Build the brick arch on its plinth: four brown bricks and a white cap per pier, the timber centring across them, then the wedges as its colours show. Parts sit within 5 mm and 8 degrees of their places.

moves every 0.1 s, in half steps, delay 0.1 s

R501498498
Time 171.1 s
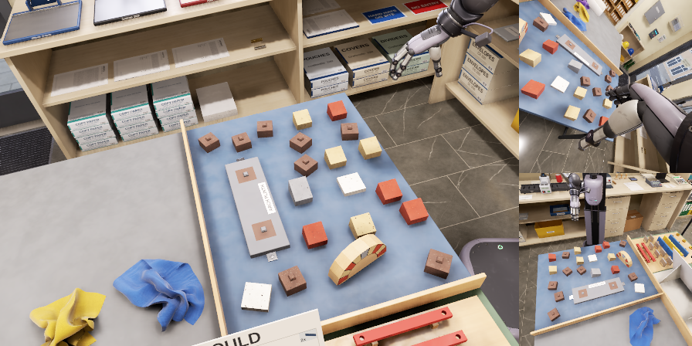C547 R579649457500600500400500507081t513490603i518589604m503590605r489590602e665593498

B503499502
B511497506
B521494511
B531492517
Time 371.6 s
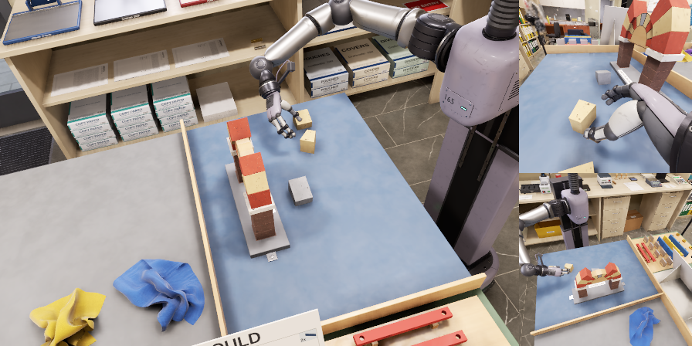C547 R508702478566571475464500407059t513504605i520575606m505575606r492534555e547648543

R543546476499494502500
R542542480
R534532487t500503500i500498500m500496500
R522520492t500511500i500490500m500488500
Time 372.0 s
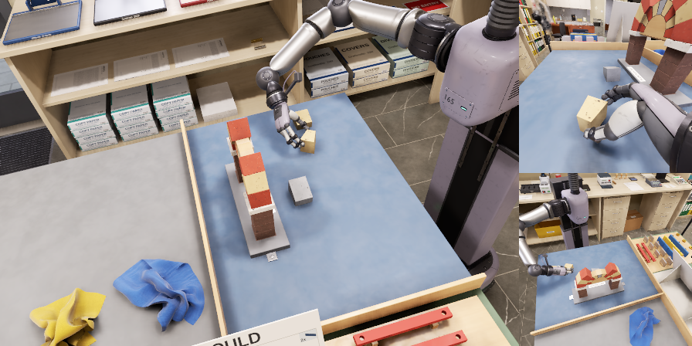C547 R515710474566571477467500406058t513504605i520575606m505574606r492534555e548649543

R514512496t500511500i500490500m500488500
Rt500510500i500490500m500487500
Rt500500499i500500499m500499499
Rt500509499i499498499m500496498r500500499
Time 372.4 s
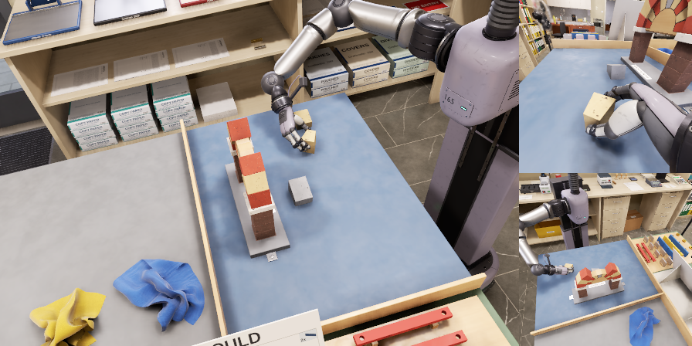C547 R516712474566571476467499406045t513509605i520567606m505566606r492534555e548649543

Rt501518497i499494499m500492497r500500497
Rt501522496i499490499m500489497
hold
Rt501522496i499489499m499487497r500500498
Rr500500498
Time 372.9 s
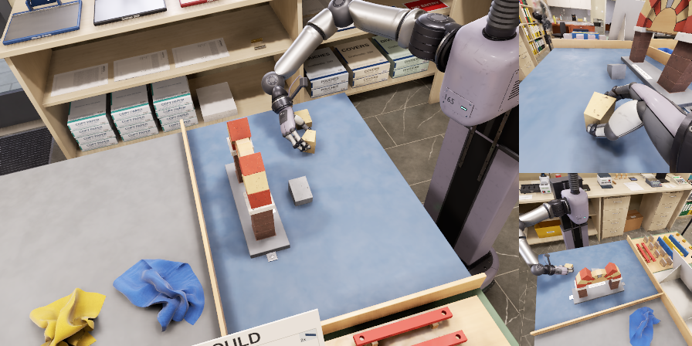C547 R516712474566571477467500406043t513511604i520566605m505566605r492534551e548650543

Rr500500498
hold
Rr500500498
R501496498
R501482498
R500466497502502501500r500501498
R498454493506514515500
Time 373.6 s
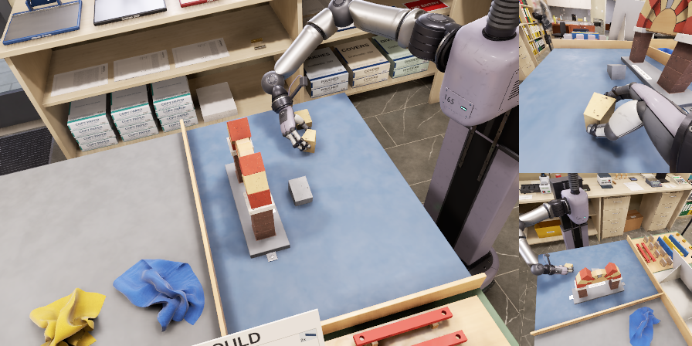C547 R516710474566571477467500406043t512511604i520566605m505566605r492534548e549649544

R498454490510528532500
R499462489516540547500
R499472486521548556500r499501500
R497480485524550559500
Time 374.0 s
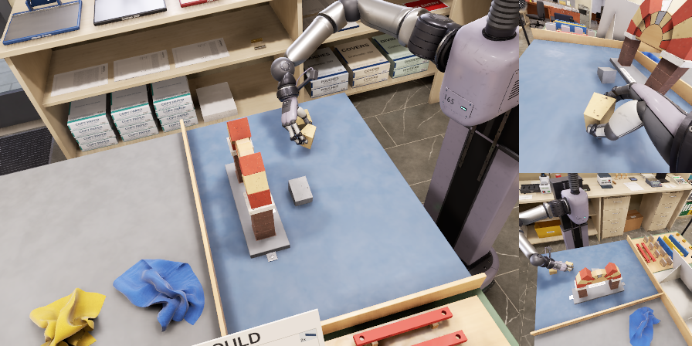C547 R515704472538588473446498416043t512511604i520566606m505566605r491535547e560651553

R495484481526548557500
R495486481528546554500
R494490479531544551500
R494494479536546550500
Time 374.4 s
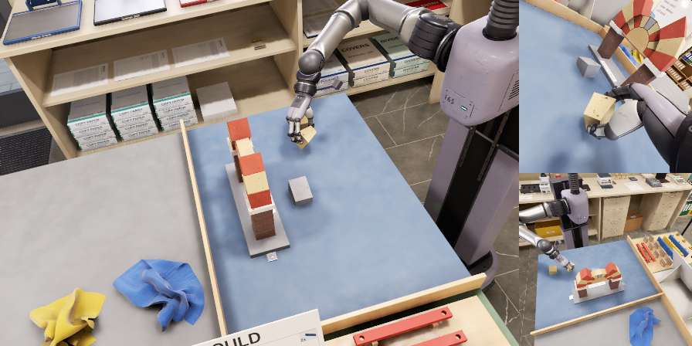C547 R513703470503599485427492432043t512511604i520566606m505566605r491536547e566652557

R491494477541548551500
R489494473546548551500
R487496471549548548500e382470404
R487500471553548543500e372472369
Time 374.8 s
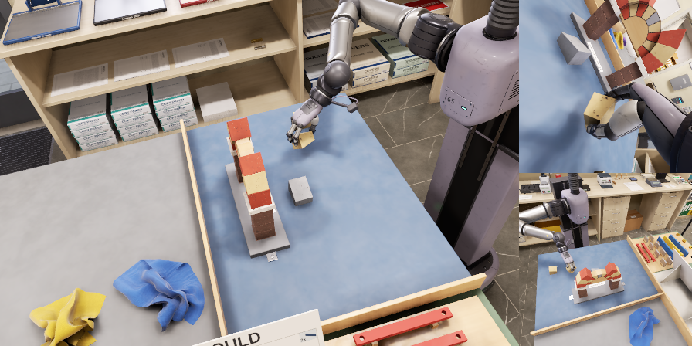C547 R511703467479597512415487449043t512511604i520566606m505566605r491536547e552648547

R489506473556546538500e379486345
R490510474557544534500e395484334
R492512478555540527500e421486337
R495512483549532519500e447478356
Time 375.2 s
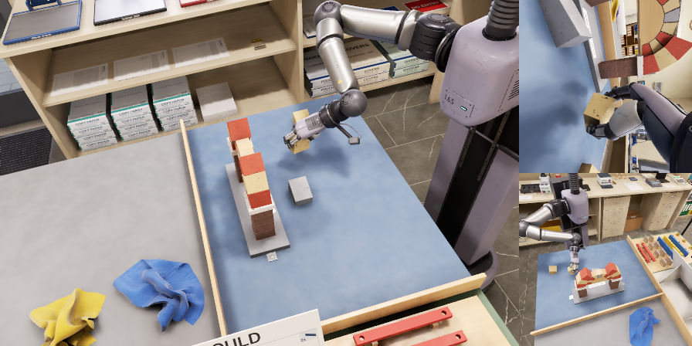C547 R508705464468582548407483467043t513511604i520566606m505566605r491536547e534645521

R498512490537524512500e469484395
R498510493525516507500e484488425
R500510497e493492455
R501506498e496490479
